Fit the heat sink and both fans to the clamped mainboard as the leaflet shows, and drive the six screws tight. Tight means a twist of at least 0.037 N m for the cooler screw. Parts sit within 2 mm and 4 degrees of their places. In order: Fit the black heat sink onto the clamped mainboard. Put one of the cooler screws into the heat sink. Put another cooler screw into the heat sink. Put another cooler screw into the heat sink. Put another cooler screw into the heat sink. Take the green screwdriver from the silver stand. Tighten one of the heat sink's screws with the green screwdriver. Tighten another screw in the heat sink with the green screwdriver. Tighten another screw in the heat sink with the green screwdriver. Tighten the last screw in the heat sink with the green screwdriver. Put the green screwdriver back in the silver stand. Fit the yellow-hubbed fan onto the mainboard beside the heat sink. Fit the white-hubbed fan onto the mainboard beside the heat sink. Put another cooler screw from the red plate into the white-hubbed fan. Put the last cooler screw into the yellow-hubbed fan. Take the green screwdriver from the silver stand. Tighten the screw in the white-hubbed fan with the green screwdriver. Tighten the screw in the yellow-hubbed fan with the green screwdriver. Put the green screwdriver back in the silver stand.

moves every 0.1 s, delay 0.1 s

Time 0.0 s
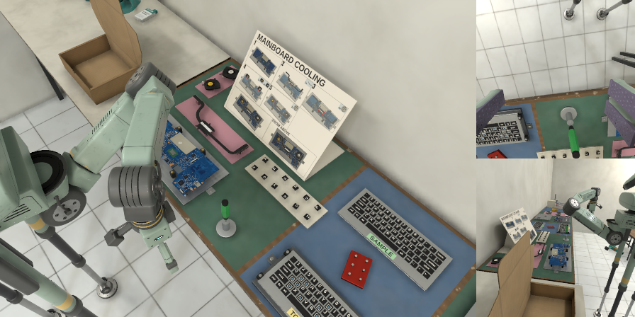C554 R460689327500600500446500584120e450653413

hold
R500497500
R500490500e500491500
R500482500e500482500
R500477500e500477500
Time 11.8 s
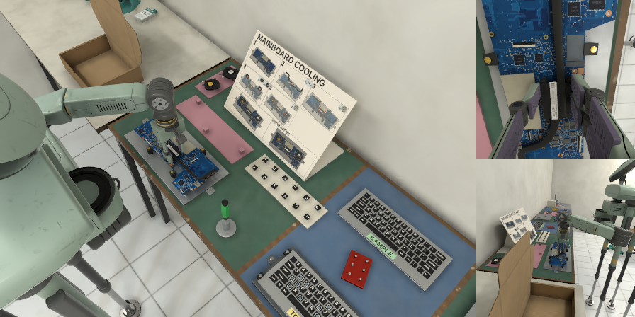C554 R451730424500600499422500438039e363676408

hold
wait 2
R500500500500500500510
R500500500500500500505
hold
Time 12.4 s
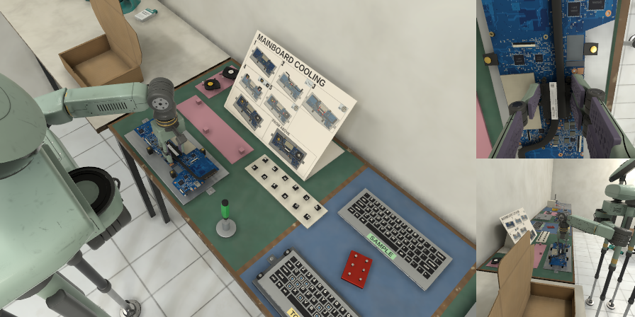C554 R451730424500600499422499438044e363676408

hold
hold
R500498500
R500495500
R500490500
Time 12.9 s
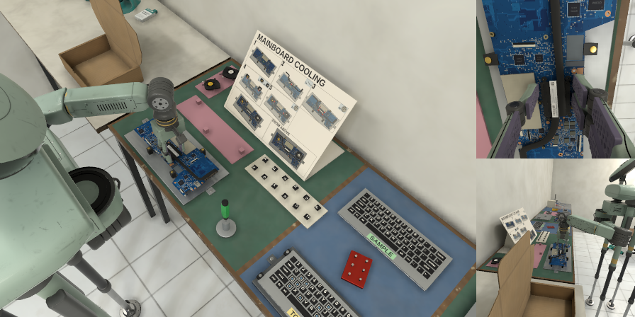C554 R451730424500600499422499438044e363676408

R500486500
R500489500
hold
hold
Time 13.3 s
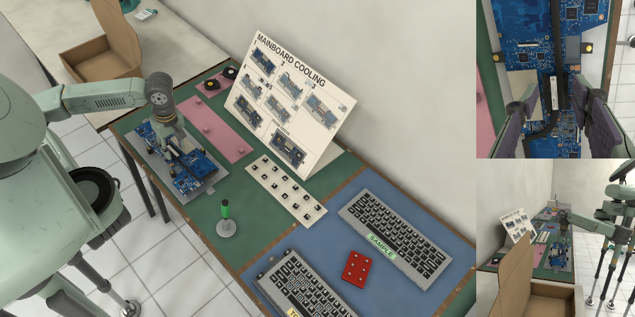C554 R451726424500600499422500438044e363674408

R500500500
R500499500500500500468
R505495497
R511490493
R524490485
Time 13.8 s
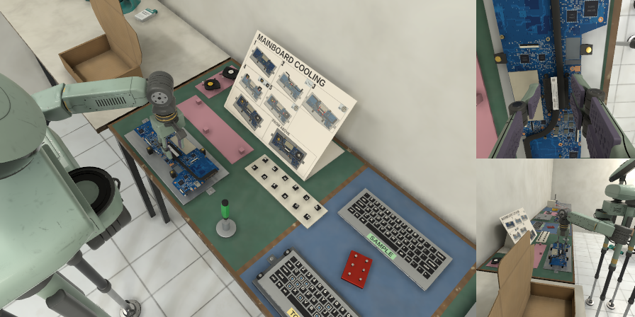C554 R453724422500600499422500438032e365673409

R536494478
R547498470
R554500466
R557500464
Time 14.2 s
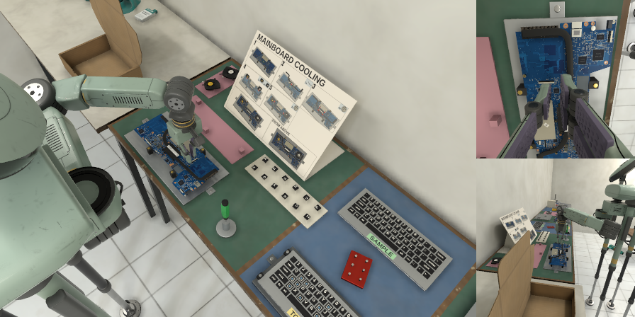C554 R471722411499600500422499438012e382667420

R556500464
R557500464
R557500464
R557500465500501499500
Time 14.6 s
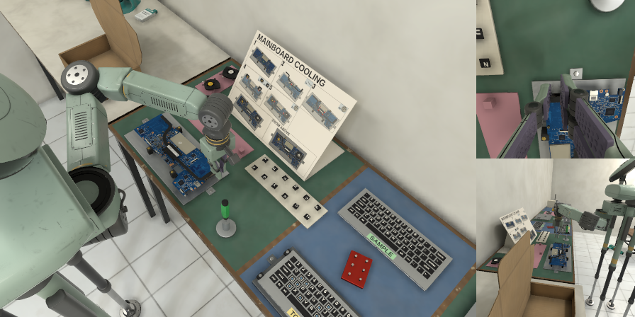C554 R494722397499600500422499438012e410662428

R557500464
R557500464
R558499464
R558499464
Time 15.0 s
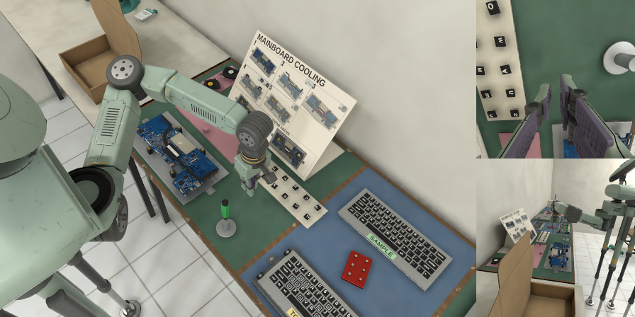C554 R518722382499600500421499438012e440659427

R558500464
R558500464
R558500464
R557500465500501499500
